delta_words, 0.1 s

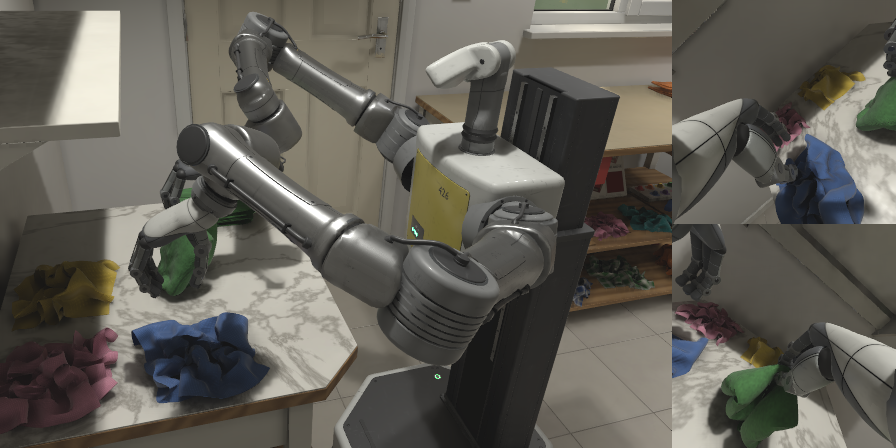R -251 519 939, -35 93 -11, -89 -36 -29, 0, tips 18 48 132, 25 63 136, 6 62 134, -11 58 131. L -216 513 732, 0 100 0, 99 0 14, 39, tips 14 -23 134, 25 -78 135, 7 -78 135, -12 -79 132. Base. Camera 1457, 2 49 87, 100 -5 0

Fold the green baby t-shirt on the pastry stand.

R right 12 down 16 away 4 tipaway 0t501516493i498487495m500497498r500500500 L right 0 close 1t500500500i500500500m500501500r500500500 B500500500
